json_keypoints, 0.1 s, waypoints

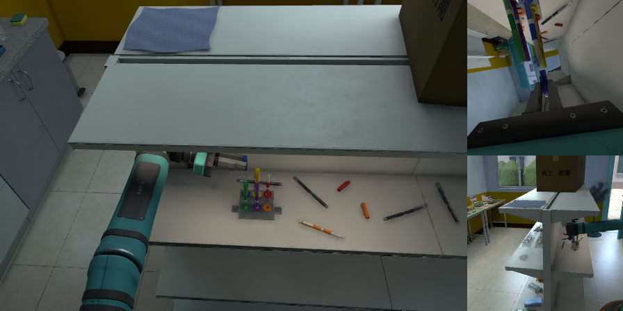R 571 70 208, 46 -87 -19, 88 47 0, 12. Base. Camera 69 -292 923, 53 41 -74, 58 -82 -4
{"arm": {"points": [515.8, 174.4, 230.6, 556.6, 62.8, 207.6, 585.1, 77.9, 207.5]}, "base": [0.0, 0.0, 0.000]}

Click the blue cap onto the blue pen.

{"arm": {"points": [515.1, 175.0, 204.8, 561.2, 66.1, 181.9, 579.2, 75.6, 181.9]}, "base": [-0.1, 0.2, 0.000]}
